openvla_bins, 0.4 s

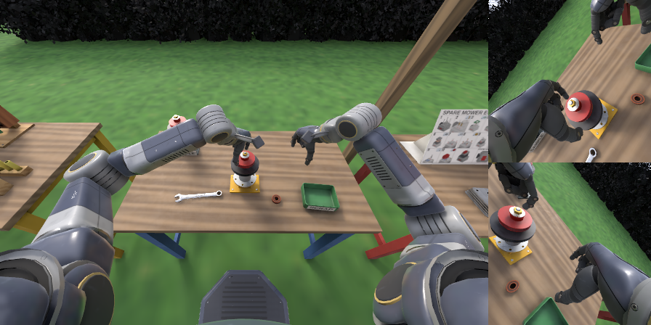R 204 -37 593, 0 64 77, -34 -72 60, 54, tips 15 0 125, 15 94 126, 6 43 74, -10 40 66, -21 40 59. L -8 -29 595, 0 64 77, -43 70 -58, 45, tips 15 -5 123, 15 -86 120, 6 -44 74, -10 -40 66, -22 -39 60. Base. Head 0 50. Camera 1473, 0 -64 -77

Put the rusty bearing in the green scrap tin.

112 180 162 128 134 136 136 128 131 127 128 124 128 128 128 129 128 128 129 128 127 128 132 119 134 128 127 127 49 129 114 119 129 140 124 128 128 128 128 128 128 128 128 128 128 128 128 128 128
